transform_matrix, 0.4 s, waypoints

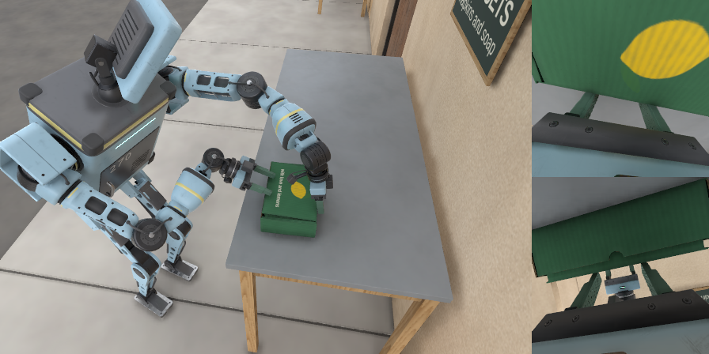R 531 183 102, 87 32 -38, -34 94 1, 70. L 706 228 60, 18 7 -98, -36 93 0, 70. Base. Camera 922 -547 973, -34 61 -71, 87 48 0
right matrix: -0.360 -0.341 0.868 0.531 -0.125 0.940 0.318 0.183 -0.925 0.006 -0.381 0.102; gripper: 0.070
left matrix: -0.916 -0.360 0.178 0.706 -0.354 0.933 0.069 0.228 -0.191 0.000 -0.982 0.060; gripper: 0.070
base: 0.000 0.000 0.000

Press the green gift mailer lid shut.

right matrix: -0.351 -0.341 0.872 0.531 -0.119 0.940 0.320 0.183 -0.929 0.009 -0.371 0.092
left matrix: -0.921 -0.347 0.178 0.706 -0.341 0.938 0.065 0.228 -0.190 -0.001 -0.982 0.057
base: 0.000 0.000 -0.001
